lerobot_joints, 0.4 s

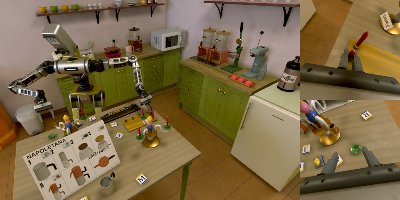R joints 61 51 -75 122 -139 58 44, 474 -101 132, 59 38 -71, 54 -84 0, 68. L joints 82 110 -117 99 -146 24 73, 303 666 59, 53 45 -72, 64 -76 0, 11. Torso joints 417. Base. Camera 1444 684 914, -84 -2 -55, 0 100 -3
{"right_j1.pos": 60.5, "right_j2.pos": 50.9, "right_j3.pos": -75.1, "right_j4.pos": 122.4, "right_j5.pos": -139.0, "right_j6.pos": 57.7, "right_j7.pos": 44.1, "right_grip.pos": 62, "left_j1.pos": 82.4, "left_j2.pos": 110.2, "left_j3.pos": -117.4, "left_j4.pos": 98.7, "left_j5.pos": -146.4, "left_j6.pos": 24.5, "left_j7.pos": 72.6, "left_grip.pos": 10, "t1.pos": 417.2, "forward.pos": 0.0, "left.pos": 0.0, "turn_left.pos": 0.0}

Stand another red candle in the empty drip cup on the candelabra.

{"right_j1.pos": 53.6, "right_j2.pos": 52.0, "right_j3.pos": -76.9, "right_j4.pos": 116.6, "right_j5.pos": -144.8, "right_j6.pos": 49.3, "right_j7.pos": 42.1, "right_grip.pos": 62, "left_j1.pos": 82.5, "left_j2.pos": 110.2, "left_j3.pos": -117.4, "left_j4.pos": 98.7, "left_j5.pos": -146.4, "left_j6.pos": 24.5, "left_j7.pos": 72.6, "left_grip.pos": 0, "t1.pos": 417.3, "forward.pos": -0.1, "left.pos": 0.0, "turn_left.pos": 0.0}
